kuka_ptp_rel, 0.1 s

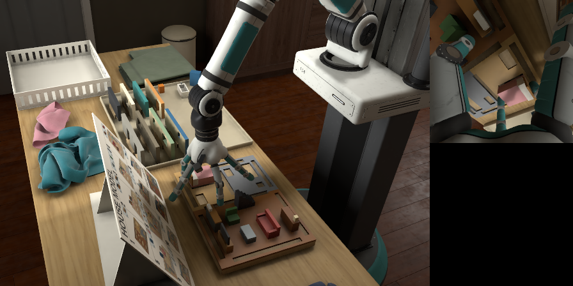R joints -12 40 107 12 32 92, 557 139 61, 0 11 -99, 0 -99 -11, 130, tips 0 -80 147, 113 -36 129, 42 56 148, -41 55 149, -111 -36 131. Torso joints 683. Base. Camera 920 954 867, -34 -73 -60, -92 40 3

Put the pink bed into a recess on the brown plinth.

PTP_REL {A1 -0.08, A2 0.26, A3 -0.22, A4 -0.32, A5 0.14, A6 0.37}
GRIP(127.5)
